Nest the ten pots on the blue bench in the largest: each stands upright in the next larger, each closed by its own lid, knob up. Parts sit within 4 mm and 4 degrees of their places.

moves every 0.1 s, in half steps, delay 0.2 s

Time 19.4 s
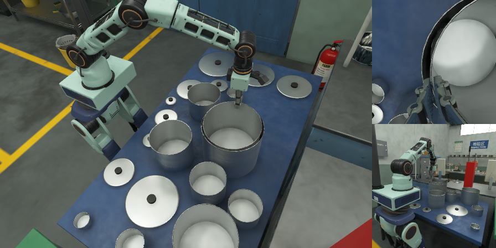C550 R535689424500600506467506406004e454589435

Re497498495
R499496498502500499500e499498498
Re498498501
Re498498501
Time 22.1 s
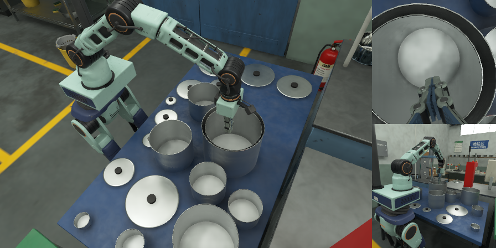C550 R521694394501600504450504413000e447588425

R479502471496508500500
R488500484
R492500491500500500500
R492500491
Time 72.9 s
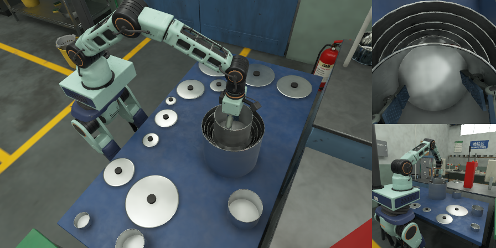C550 R526701400499600500459500409094e452594426

R500574500
R500574500
R500570500
R500564500
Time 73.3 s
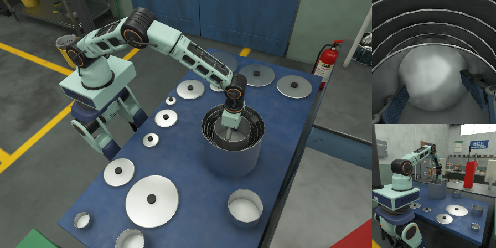C550 R526716400499600500459500409094e456601424

R500546500
R500526500
R500508500
hold
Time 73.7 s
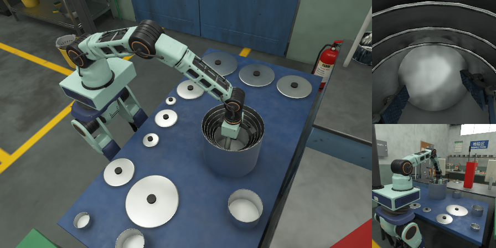C550 R526731400499600500459500409094e459609423

R498502501
hold
R498502501500500500500
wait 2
R500502500500500500490
R500502500500500500490
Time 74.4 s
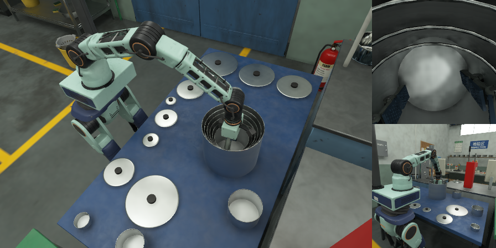C550 R526731400499600500459500409094e460610423

R500502500500500500490
R500500500500500500494
hold
hold
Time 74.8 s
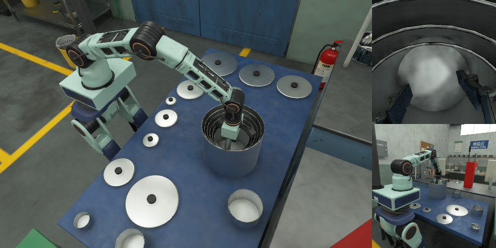C550 R526732400499600500459500409078e460610423

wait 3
R500472500
R500442500
R502412499
R500400500
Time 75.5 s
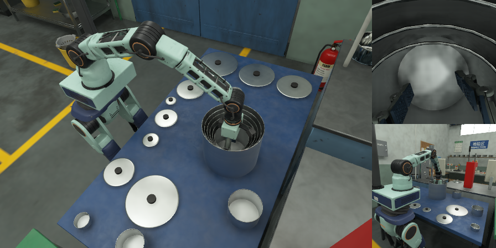C550 R526728400499600500459500409078e458606424

R500392500
R498388501
R498390501e472454507
R500388500e473458506
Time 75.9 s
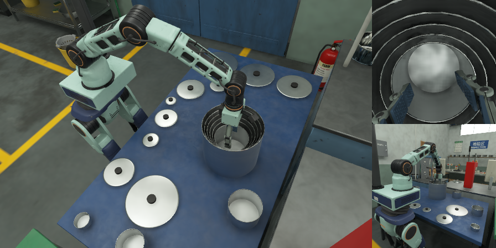C550 R526708400500600500459500409078e454596426

R500390500e478464510
R500392500
R500396500
R500402500
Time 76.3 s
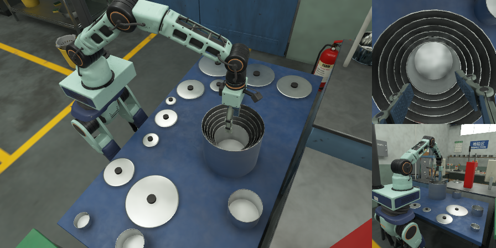C550 R526681401500600500459500409078e447585428

R500424500
R500450500
R501478502
hold
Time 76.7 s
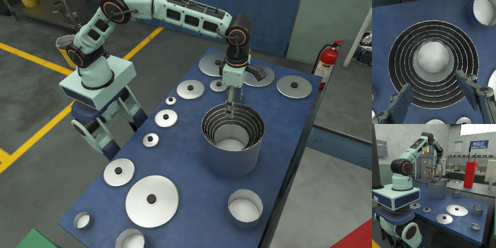C550 R526662400500600500459500409078e445581430

hold
hold
hold
R500510500e499510498
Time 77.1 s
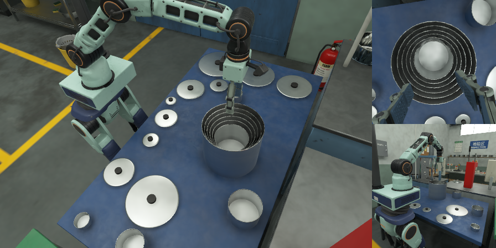C550 R526660401499600500459500409078e445581430

R500524500e499526498
R499540498e500538500
R501550497e500542500
R500550500e500542500
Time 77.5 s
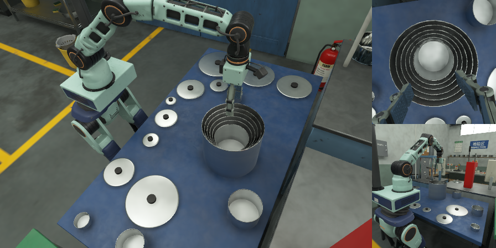C550 R526664401499600500459500409078e445584430

R501544502e500540500
R500536500e498538501
R500538500e500540500
R500532500e498540501
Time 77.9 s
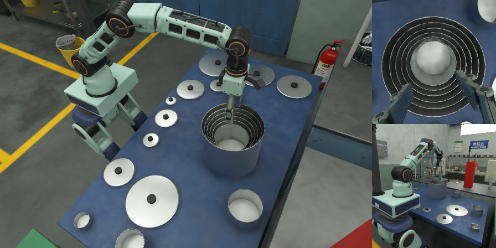C550 R526675401499600500459500409078e445595430

R500518500e498530501
hold
R500500500
hold
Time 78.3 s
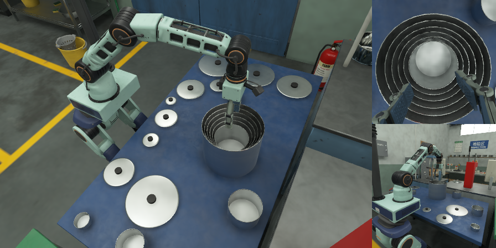C550 R526680400499600500459500409078e445601430

hold
R500502496499500498476
R504502475498504497500
R507504448496508493500
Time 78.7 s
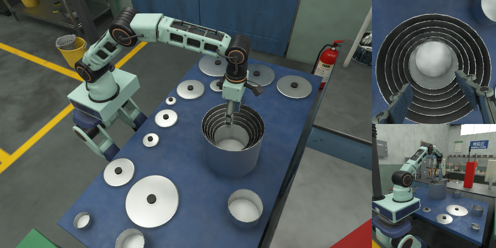C550 R526680400500600500459500409078e444601430

R510506418493510488500
R511506399493512483500
R511506390492514482500
R512508389490514483500
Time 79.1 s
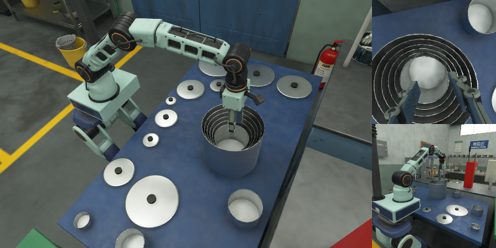C550 R528681384508600495453500412054e444604425

R513512394488512484500
R513522394488514484500
R510540402489512485500
R511560411490512487500
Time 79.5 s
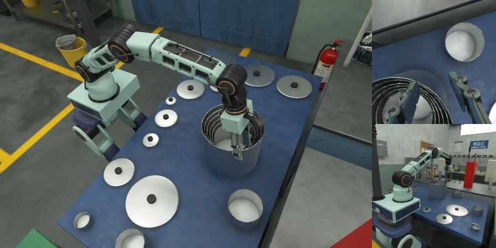C550 R530683363517598488445500417054e444609419

R511572420490510487500
R511576422490510487500
R508576426490510490500
R508570433490508490500
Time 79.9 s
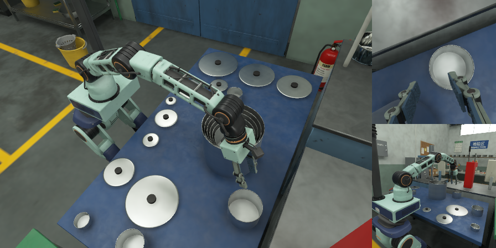C550 R533697344525595480438500422054e445619411

R508554449492506491500
R504534467494504494500
R503518485
hold
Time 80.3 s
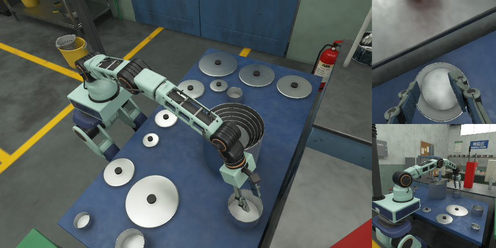C550 R534710331530592474433500425054e447630406

hold
hold
R499526503505500504500
R496554505507500508500
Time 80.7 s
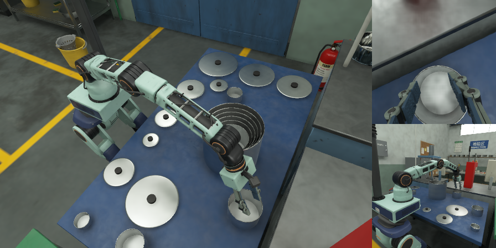C550 R534711330530591473433500426054e447632405

R498580504506500506500
R501584502
R500582500
R500572500
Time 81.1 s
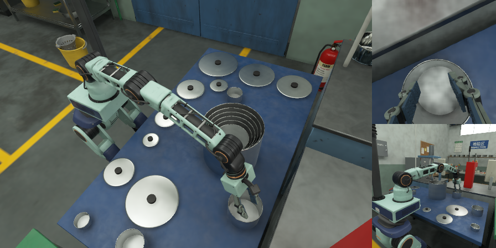C550 R534724331526594476433500426054e449641404

R500550500
R500530500500500500516
R502512499
hold
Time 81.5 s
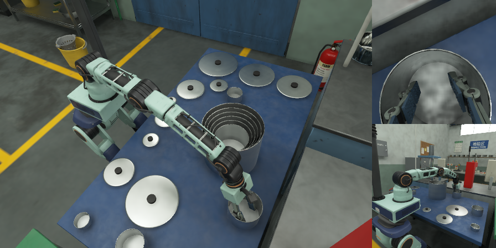C550 R534738331526593476433500426055e451651403

hold
hold
R500500500
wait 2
R500486500500500500505
R500470500
R500464500
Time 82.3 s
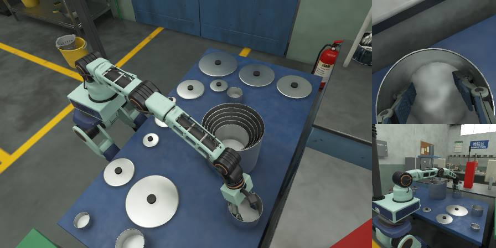C550 R534738331527593476433500426069e451651403

R500472500
R500484500
hold
hold
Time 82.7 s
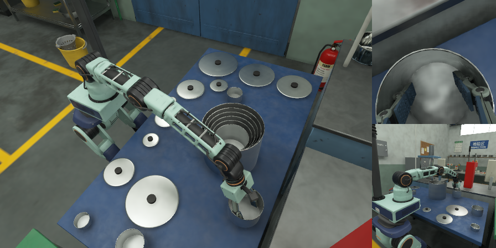C550 R534732331527593476433500426071e450647403

hold
R485498513
R469496530499500498500
R450488545
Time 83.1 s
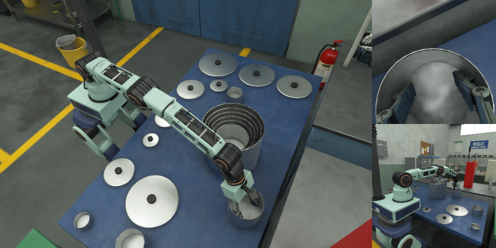C550 R534732331527593476433500426071e450647403

R436492558
R436504558500500500500
R444518551
R463528533
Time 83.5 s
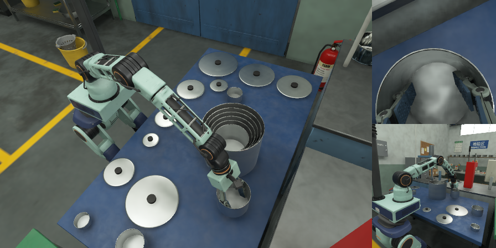C550 R521731343528592475433500426071e443620407

R484530516
R495526507
R498518504
R498508501
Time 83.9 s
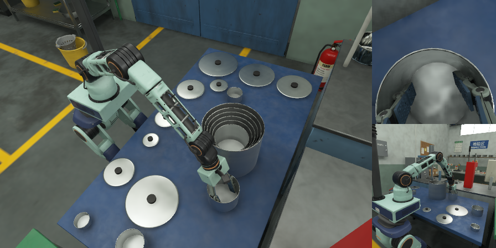C550 R516737347528593475433500426071e442618408

hold
hold
R500502500500500500490
R500502500500500500490
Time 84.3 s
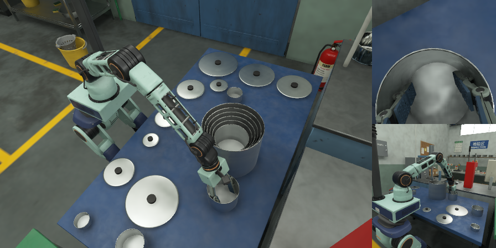C550 R516738348527593476433500426071e443619408

R498502501499500498490
R500500500499500498495
hold
hold
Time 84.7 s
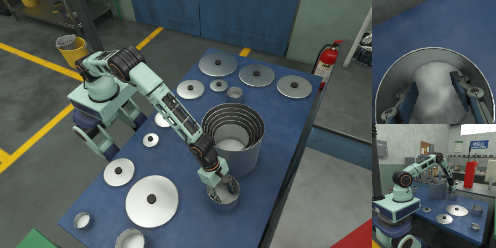C550 R515739348528593475433500426058e443619408

R498500501502500503500e496504493
R497500502508500509500
R495504503514500517500
R494506506520500523500
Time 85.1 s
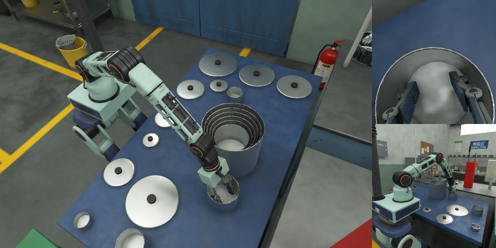C550 R515738348526594477433500426058e442619407

R493504508521500525500
R493502508521500525500
R494502506519500521500
R496504505513500515500
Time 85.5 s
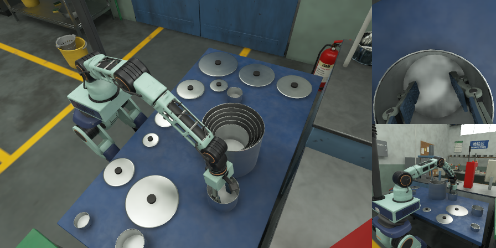C550 R514739349507599493433499426058e446633404

R496502505507500508500
hold
hold
hold
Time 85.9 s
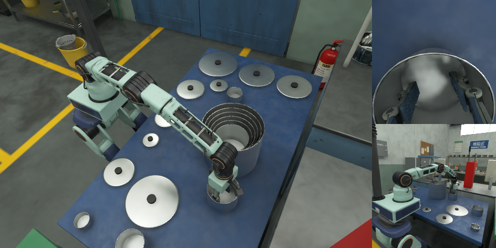C550 R513739350500600500433500425058e449641403

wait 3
R502500499
hold
R500500500
hold
hold
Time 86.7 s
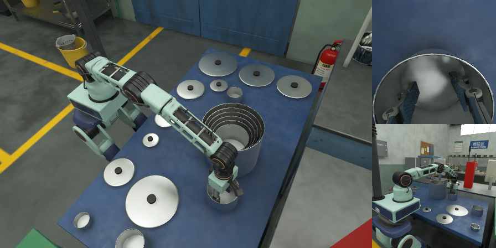C550 R513739350500600499433500425058e449641403

R500500500503500501500
R500500500503500501517
hold
hold
hold
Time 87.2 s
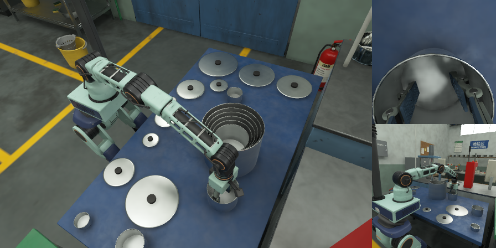C550 R513739350500600501433500426067e449642403

hold
hold
R500484500500500500507
R500470500
R500466500
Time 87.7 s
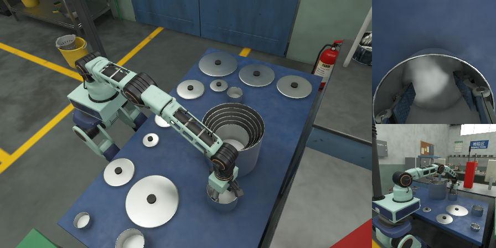C550 R513739350499600501433500426072e449642403

R500474500
R500484500
hold
hold
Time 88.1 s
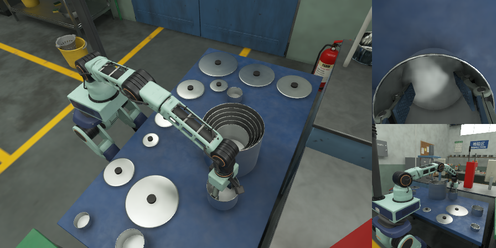C550 R513733350500600500433500426073e448639403

hold
R500474500
R500446500
R501418502
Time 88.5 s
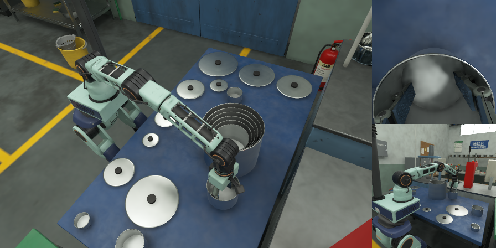C550 R513731350499600501433500426073e448638403

R500404504500498500500
R501394506
R501394509
R502396511500498500500
